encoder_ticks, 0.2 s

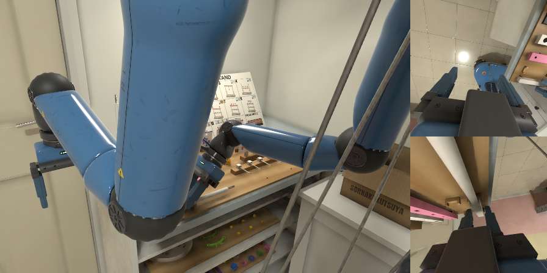R joints -15 0 87 44 -78 99, 423 31 45, 0 70 -71, -100 0 0, 30. L joints 11 8 105 0 -113 -11, 469 290 132, 0 0 -100, 0 -100 0, 94. Torso joints 802. Base. Camera -127 353 483, 76 -53 -37, -57 -82 2
1881,2050,3043,2550,1161,3174,30,2171,2145,3242,2048,758,1926,94,802,0,0,2048

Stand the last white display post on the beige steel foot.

1880,2054,3019,2553,1176,3160,0,2171,2144,3242,2048,758,1926,94,802,0,0,2048
